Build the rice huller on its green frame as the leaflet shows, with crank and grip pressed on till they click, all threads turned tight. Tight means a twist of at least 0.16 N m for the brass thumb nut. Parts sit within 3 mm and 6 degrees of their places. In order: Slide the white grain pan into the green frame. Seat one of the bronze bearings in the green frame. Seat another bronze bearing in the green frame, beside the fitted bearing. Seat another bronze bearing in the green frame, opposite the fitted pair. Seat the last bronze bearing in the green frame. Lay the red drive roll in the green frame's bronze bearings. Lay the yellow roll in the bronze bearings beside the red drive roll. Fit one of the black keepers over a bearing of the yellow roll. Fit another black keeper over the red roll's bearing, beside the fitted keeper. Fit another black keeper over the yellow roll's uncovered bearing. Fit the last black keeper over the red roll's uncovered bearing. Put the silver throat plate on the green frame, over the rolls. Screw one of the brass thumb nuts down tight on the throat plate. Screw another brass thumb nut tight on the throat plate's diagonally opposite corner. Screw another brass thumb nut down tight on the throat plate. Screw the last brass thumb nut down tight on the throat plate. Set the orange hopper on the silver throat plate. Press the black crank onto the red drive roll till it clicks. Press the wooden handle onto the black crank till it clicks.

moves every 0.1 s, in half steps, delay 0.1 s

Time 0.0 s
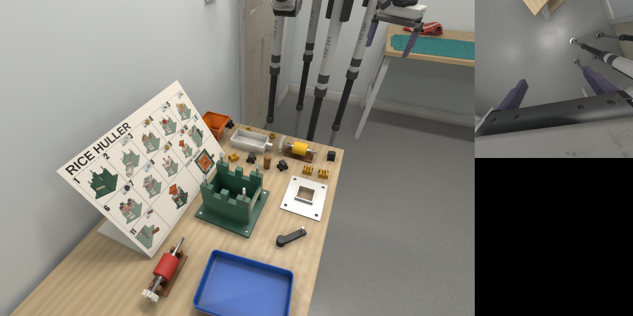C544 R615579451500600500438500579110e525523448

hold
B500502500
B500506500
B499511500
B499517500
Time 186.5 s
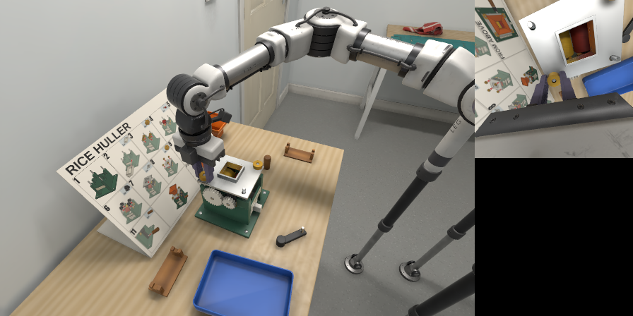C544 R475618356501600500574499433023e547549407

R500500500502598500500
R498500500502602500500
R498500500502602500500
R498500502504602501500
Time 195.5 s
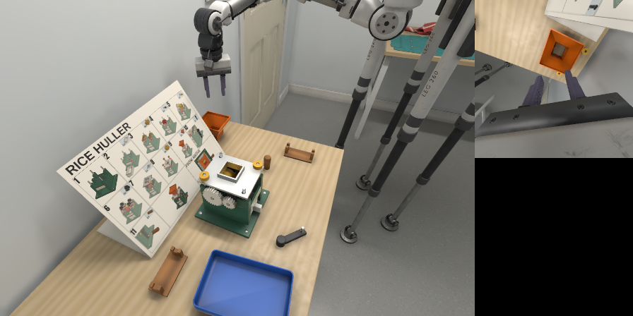C544 R475613452500600500401500485042e541539510

R475584577500520500500
R485596546500512500500
R492600521
R499596506
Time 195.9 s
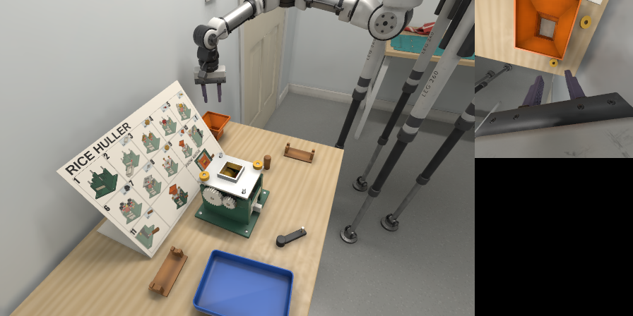C544 R471632463500600500400500495042e542549514

R500586500
R500564500
R500540500
R500518500
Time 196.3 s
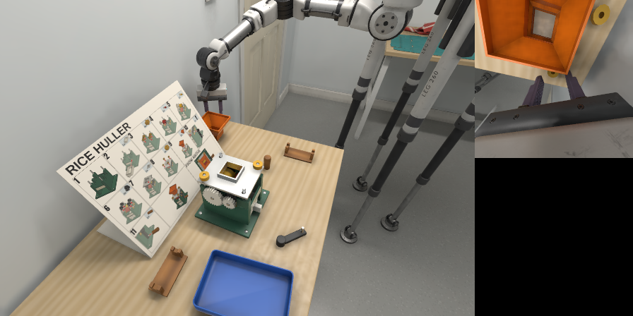C544 R471646463500600500400500495042e540557512

hold
hold
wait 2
R500506502500506500500
R502514502500510500500
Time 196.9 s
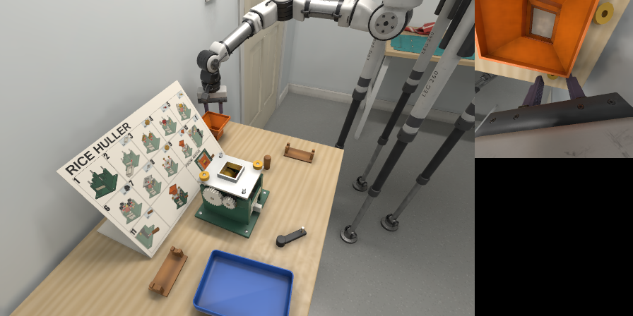C544 R471647463500600500400500496042e540557512

R502526502500512500500
R502532502500510500500
R502530500500506500500
R500520500
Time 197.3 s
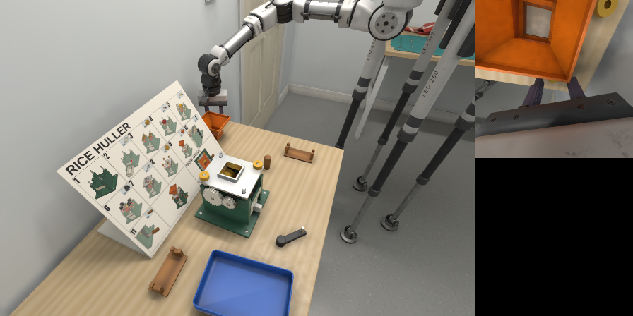C544 R472652464500600500400500503042e540560512

R500510500
hold
hold
R500500500500500500460
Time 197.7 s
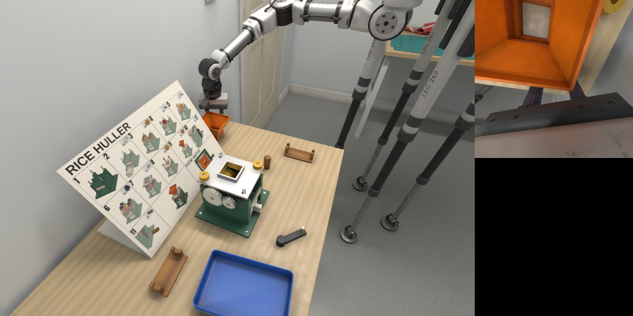C544 R472654463500600500400500503042e540561512

R500500500500500500460
R500502500500500500460
hold
R500500500500500500465
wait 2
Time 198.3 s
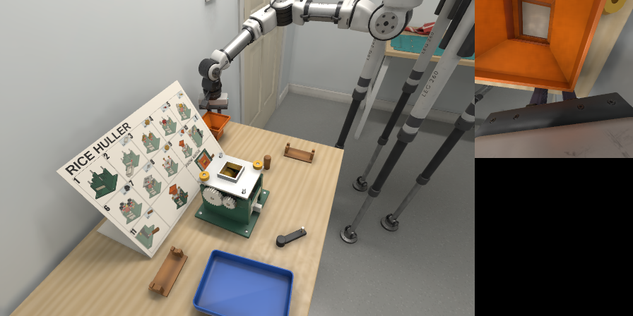C544 R472654463500600500400500503024e540561512

hold
R500488500
R500474500
R500448500
R500428500
R500408500
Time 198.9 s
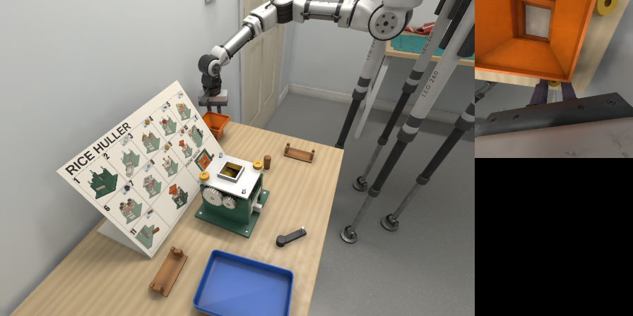C544 R472644463499600500400499503024e541555513

R500402498500498500500
R502400490500486498500
R506402477500470498500
R509408461500448500500
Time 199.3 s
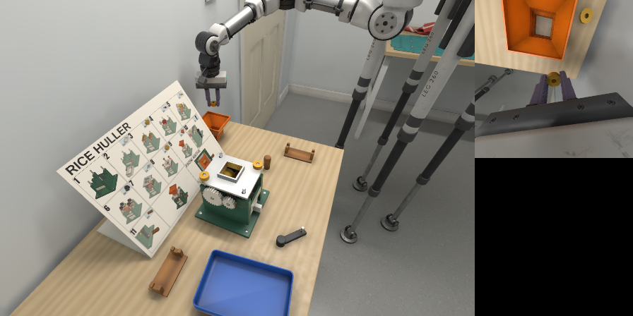C544 R472624461500600500400500493024e542544514

R512420447500430500500
R514444436500416500500
R517468430500410500500
R517486430500408500500
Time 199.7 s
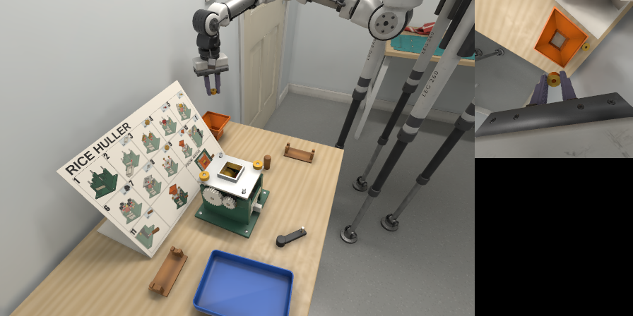C544 R475612451500600500415500448024e541540509

R515496430500406500500
R516500428498406500500
R516502428498406502500
R517502430500406502500
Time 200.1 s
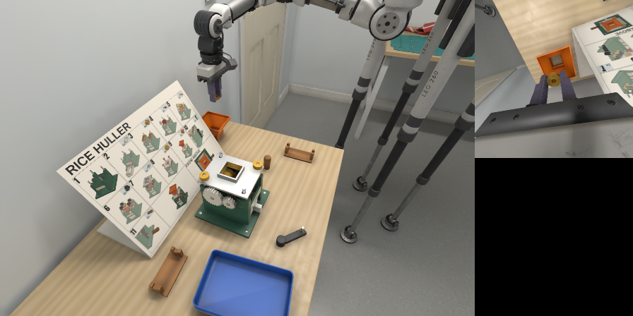C544 R478611436500600500466500406024e537542502

R517500430500406502500
R517498430500406500500
R515500430500406500500
R515500430500406500500
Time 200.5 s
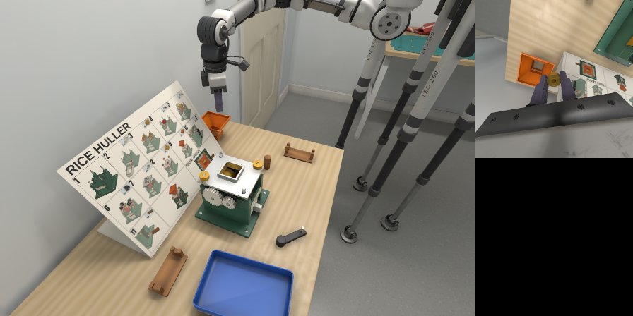C544 R481611421500600500532500405024e533544493

R517500430500406500500
R517500430500406500500
R518500428498406500500
R516500428498406500500
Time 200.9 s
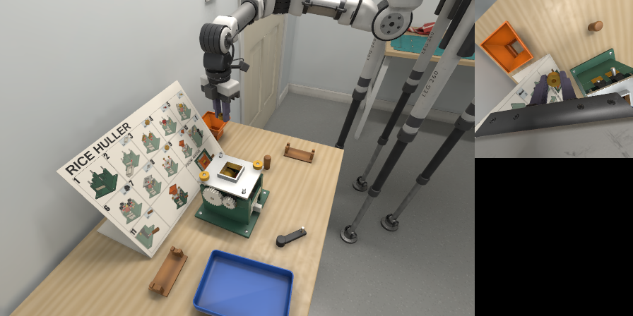C544 R485611405500600500588500453024e530547482

R515500430500406502500
R515500430500406502500
R517500430500406500500
R517500430500406500500
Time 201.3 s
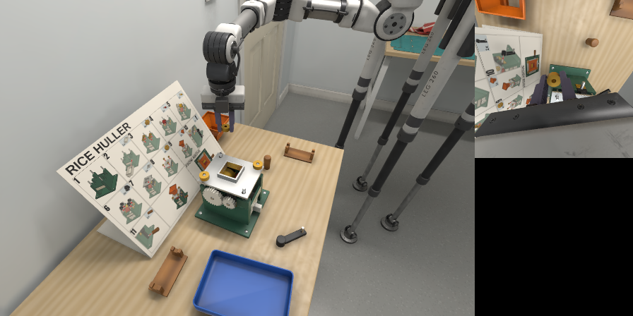C544 R488611390500600500598500519024e528549470

R517500430498406500500
R517500430498406500500
R517500430500406502500
R517500430500406502500
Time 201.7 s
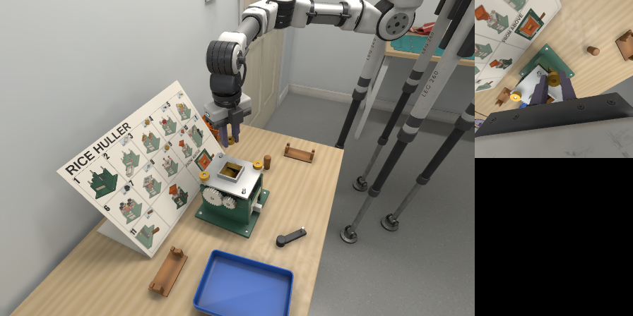C544 R491611377501600500571500570024e528551457

R515500430500406500500
R515500430500406500500
R518500428500406500500
R518500428500406502500
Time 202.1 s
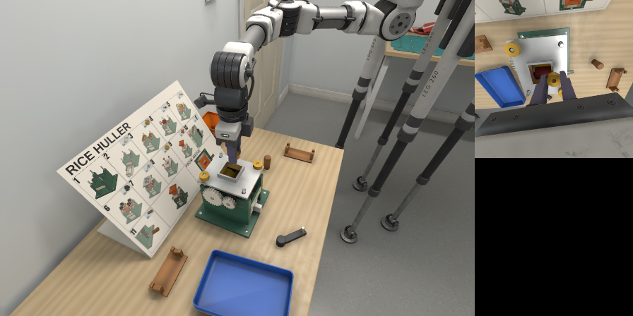C544 R495611362500600500512500599024e531552442

R515498430500408502500
R514498437500414500500
R512500447500426500500
R509500461498448500500
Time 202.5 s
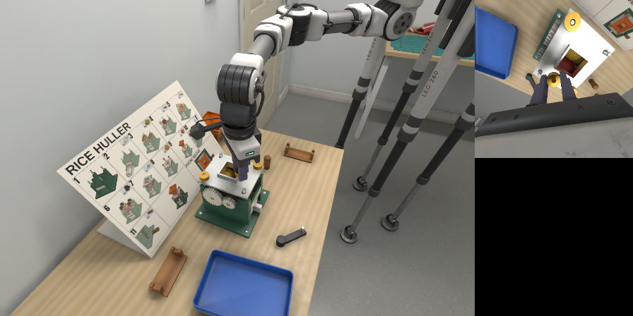C544 R498611349500600501451499587024e536553428

R507500475498468502500
R502500488500484502500
hold
hold
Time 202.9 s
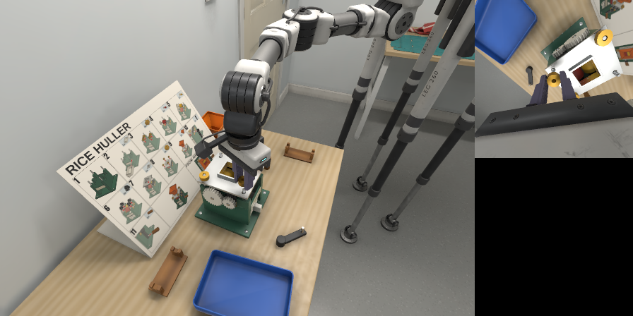C544 R499611344499600500434499575024e537554425

hold
R500500500500500498500
hold
R500500500
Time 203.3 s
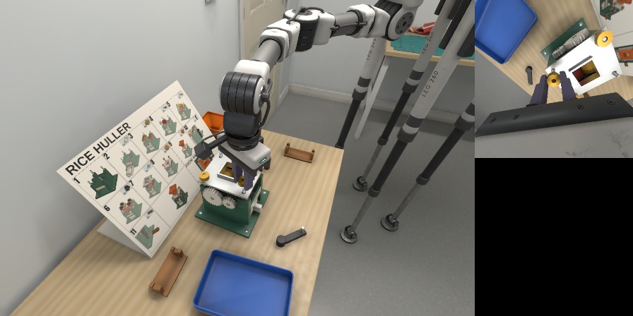C544 R499611344500600501434499575024e538554425

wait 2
R502504500500498500500
R502510500
R502516500500496500500
R502520500500496500500
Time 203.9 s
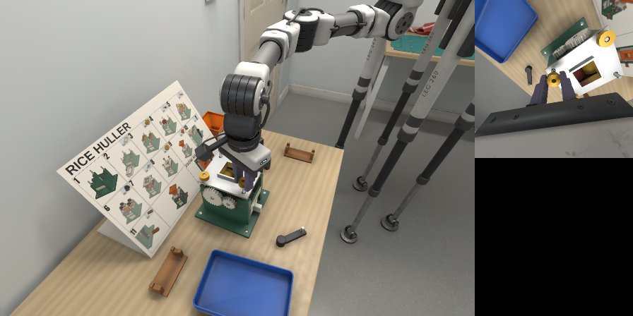C544 R499613344500600501432499573024e537555425

R502522500
R500522500
R498516500
R500512500500506500500
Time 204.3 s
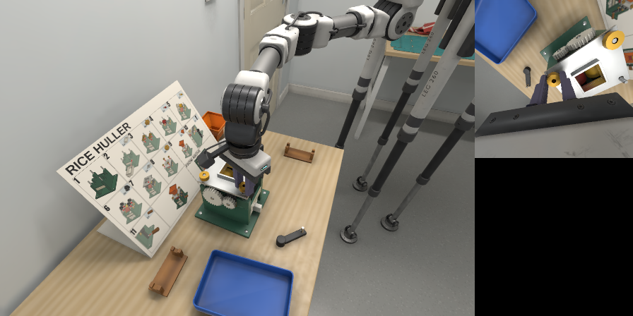C544 R499617344500600501432499573023e537557425

R500506500500546500500
R500502500500590500500
R500502500500614500500
R500502500500618500500
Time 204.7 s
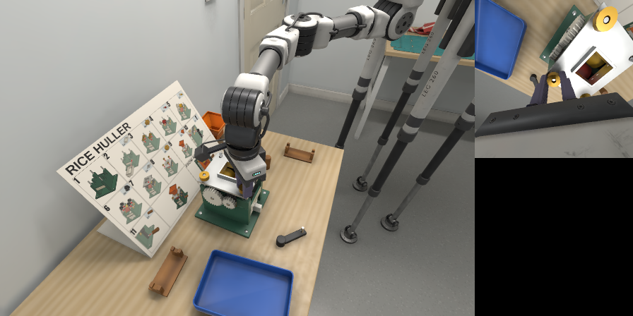C544 R499618344500600501477499597023e537557425

R500502500502618500500
R500502500502618500500
R500502500502618500500
R500502500502620500500
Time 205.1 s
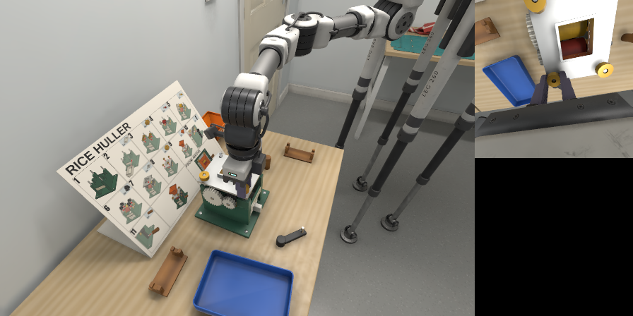C544 R499618344500600500557500582023e537556425

R500502502502620500500
R500502502502618500500
R500502502502618500500
R500502500504620501500
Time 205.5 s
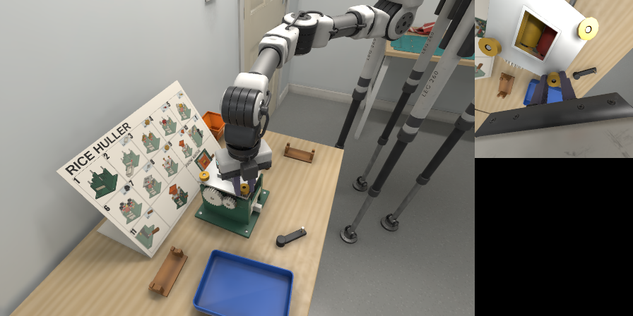C544 R499618344500600500600500501023e537556425

R500500500504620501500
R500500500502618500500
R500500500502618500500
R500500500502618500500
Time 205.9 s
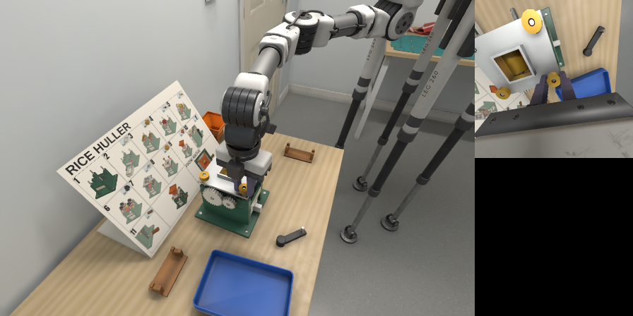C544 R499618344500600500574500433023e538555425

R500500500502618500500
R500500500502618500500
R500500500502620500500
R500500500504620501500
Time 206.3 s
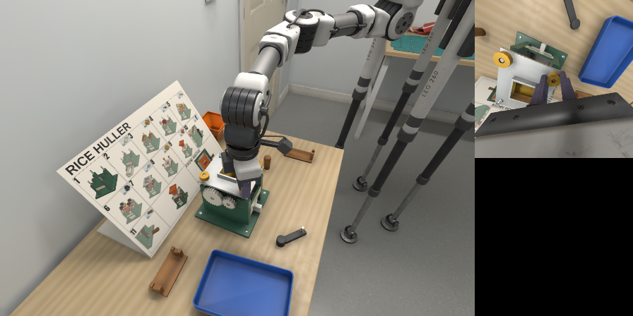C544 R499618344500600500499500400023e537554425

R500500500504618501500
R500500500504618501500e500504498
R500500500502618500500
R500500500502620500500
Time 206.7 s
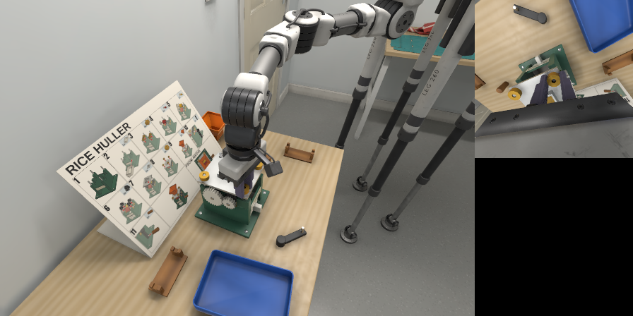C544 R499618344500600500418500442023e537555425

R500500500502620500500
R500500500502612500500
R500500500502572500500
hold
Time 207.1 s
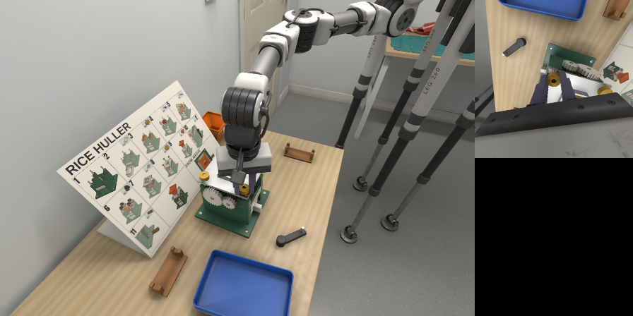C544 R499618344500600500400500501023e537554425

R500500500502504500500
hold
R500500500502500500510
R500500500500500500509
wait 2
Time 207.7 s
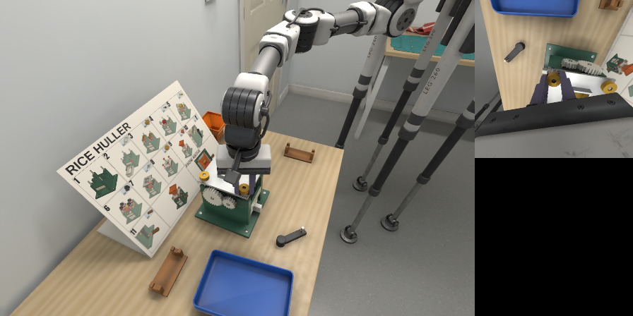C544 R499618344500600500400500503033e537554425

R500500500502492500500
R500500500500454500500
R500500500500410500500
R500500502500386500500
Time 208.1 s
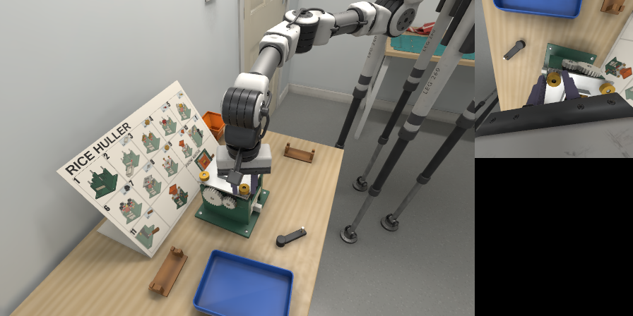C544 R499618344500600501404500471032e537554425

R500500500500382498500
R500500500500382498500
R502500498498382500500
R502500500498382500500
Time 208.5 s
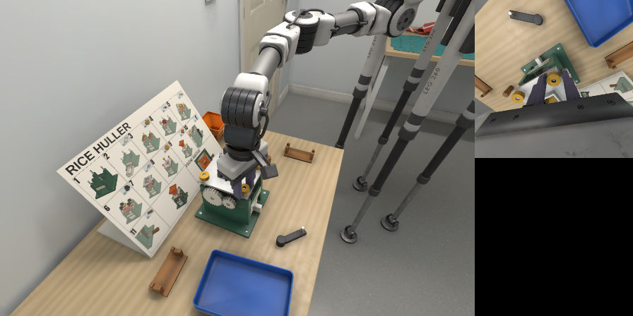C544 R499618344500600501457501409032e537555425

R500500500500382500500
R498500500500380500500
R500500500500380498500
R500500502500382498500
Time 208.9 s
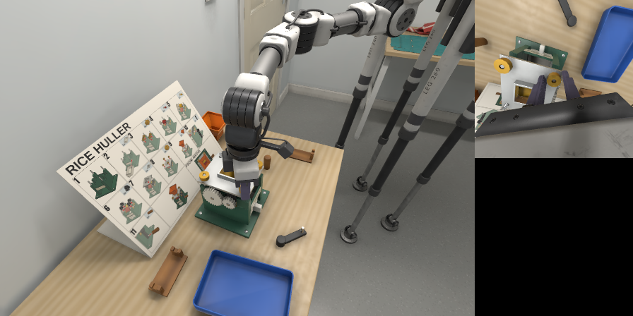C544 R499618344500600501530501405032e538555425

R500500500498382500500
R500500500498382500500
R500500500498382500500
R500500500500382498500
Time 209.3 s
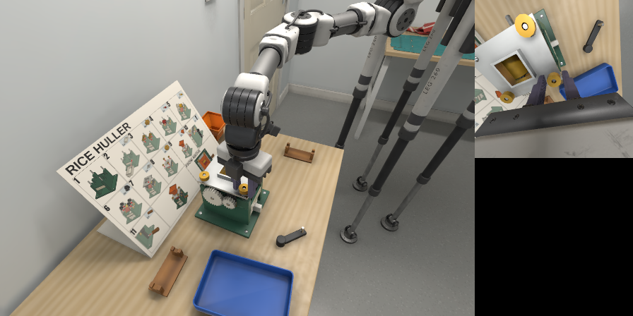C544 R499618344500600501591501459032e537555425

R500500500500380498500
R500500498500380500500
R500500500498382500500
R500500500498382498500
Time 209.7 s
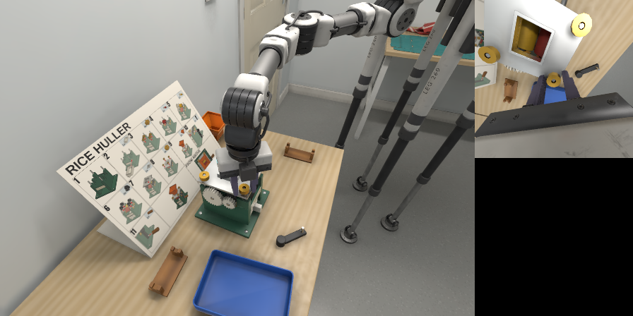C544 R499618344500600501586500550032e537556425

R500500500500382498500
R500500500500382500500
R500500500498382500500
R500500500498380500500
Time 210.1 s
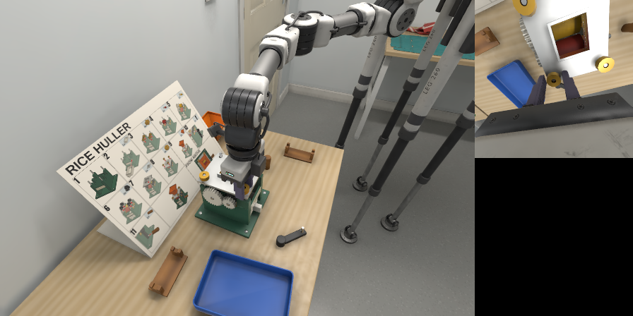C544 R499618344500600501530499595032e537556425

R500500500500380500500
R500500500500382500500
R500500500500390498468
R500500502500428498500
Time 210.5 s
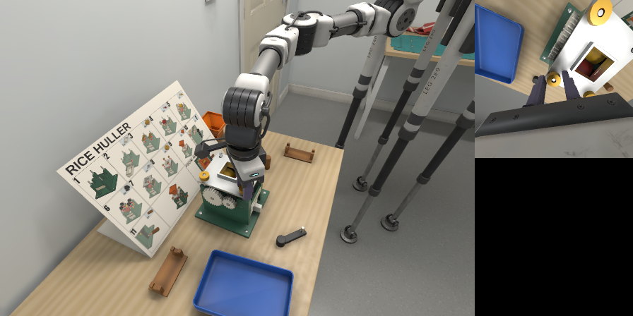C544 R499618344500600500449499586032e537556425

R500500500
hold
R500500500500500502500
hold
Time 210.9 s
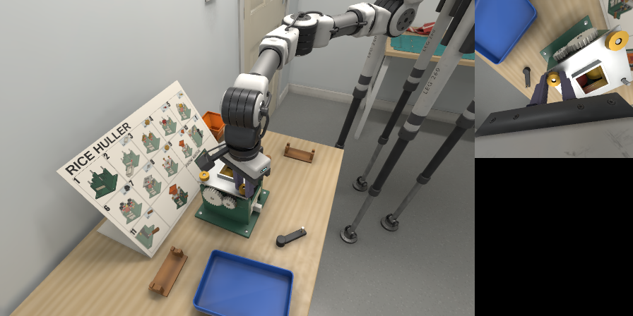C544 R499618344500600501431500573023e537556425

R500500500500508500500
R500500500500548500500
R500500500500590500500
R498500500502612500500
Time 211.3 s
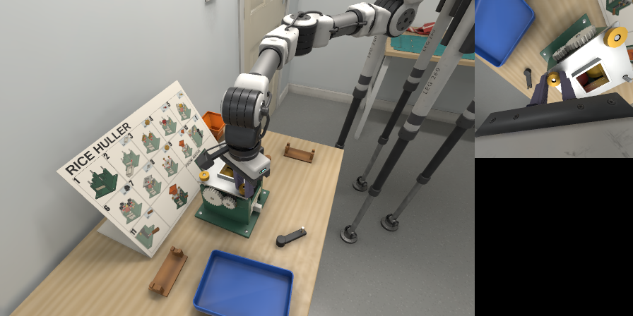C544 R499618344500600501449500586023e537556425

R498500500502618500500
R498500500502620502500
R500500500502620502500
R500500502502618502500
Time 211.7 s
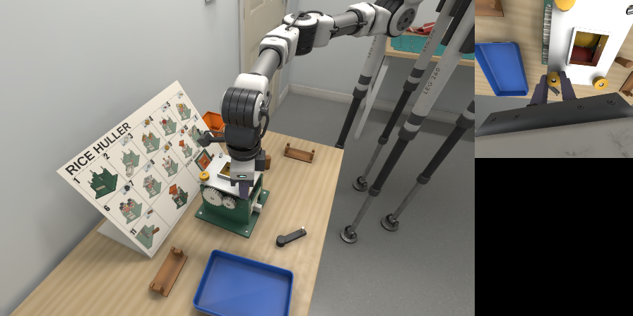C544 R499618344500600500539500592023e537556425

R500500502502618500500
R500500502502618500500
R500500502502618500500
R500500502502620500500
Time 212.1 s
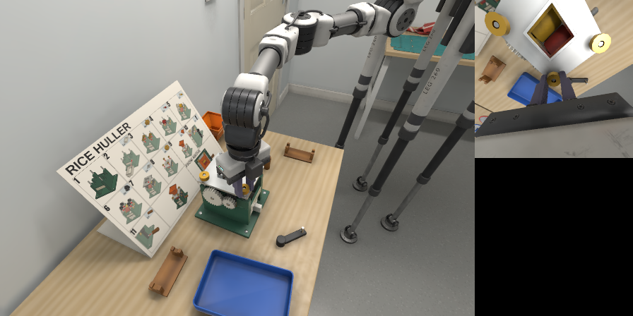C544 R499618344500600500591500542023e537555425

R500500502504620501500
R500500502504618501500
R500500502502618500500
R502500502502620500500
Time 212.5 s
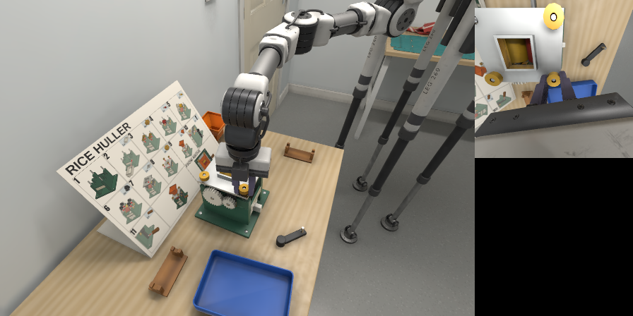C544 R499618344500600500592500460023e537555425

R502498502502620500500
R502498502502618500500
R502498502502618500500
R502498502502618500500e499506494
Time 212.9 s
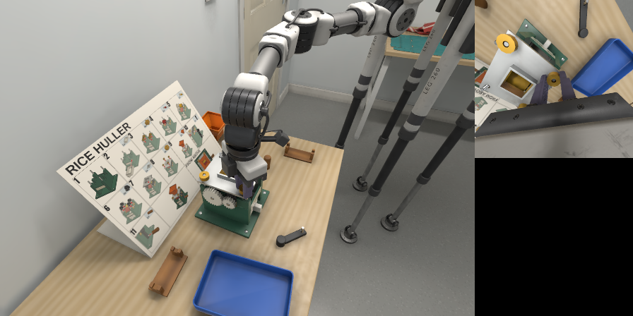C544 R499618344500600500520500402023e537554425

R502498500502618500500
R502498500502620500500
R502498500502620500500
R502498500502618498500
